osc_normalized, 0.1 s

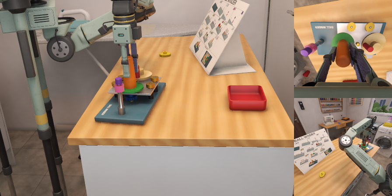R 426 -404 127, 0 0 -100, 48 88 0, 36. Base. Camera 253 -1434 473, 20 90 -40, 97 -24 -6

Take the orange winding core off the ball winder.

[0.000, 0.000, 0.019, 0.000, 0.000, 0.000, 0.57, 0.000, 0.000, 0.000]
